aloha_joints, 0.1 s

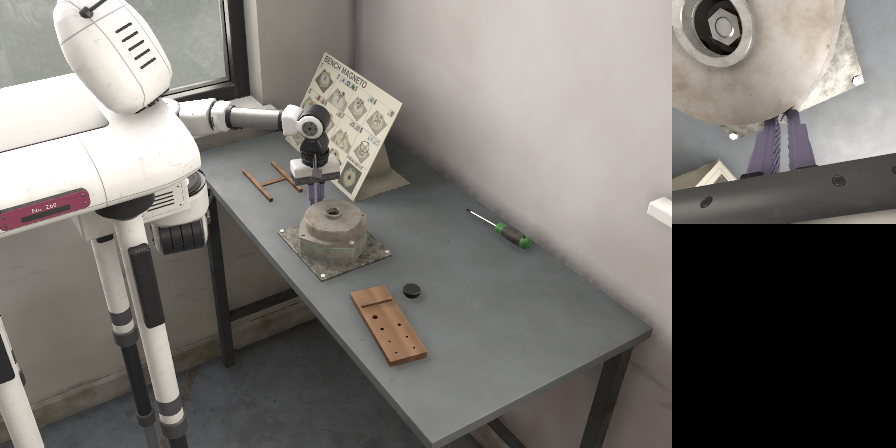R joints -78 98 81 123 78 93 58, 623 107 71, 0 0 -100, -97 25 0, 9. Torso joints 579. Base. Camera -118 -1211 1065, 42 70 -57, 85 -52 0
[-1.361, 1.717, 1.407, 2.144, 1.360, 1.628, 1.021, 0.08, 0.579, 0.000, 0.000, 0.000]

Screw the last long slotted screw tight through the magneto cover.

[-1.345, 1.681, 1.391, 2.134, 1.381, 1.663, 1.476, 0.00, 0.579, 0.000, 0.000, 0.000]
